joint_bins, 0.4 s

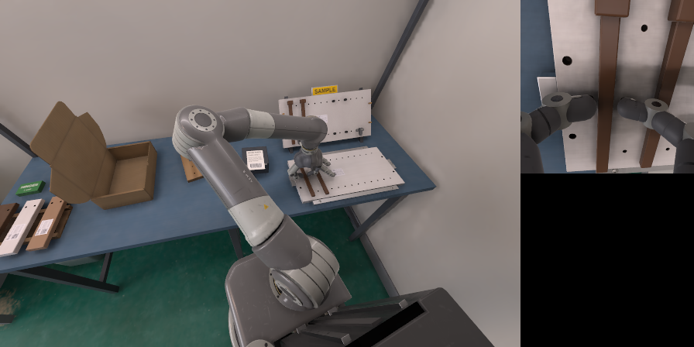R joints -27 63 -80 123 50 72 -8, 424 -271 27, -1 -10 -99, -19 -98 10, 20, tips 0 -23 158, 30 120 161, 0 20 160, -30 117 163. Torso joints 735. Base. Head -23 53. Camera 9 128 746, 56 -24 -79, -39 -92 0

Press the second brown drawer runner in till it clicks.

142 113 131 123 111 143 119 23 128 131 128 128 128 127 128 125 128 128 129 127 128 128 128 128 128 128
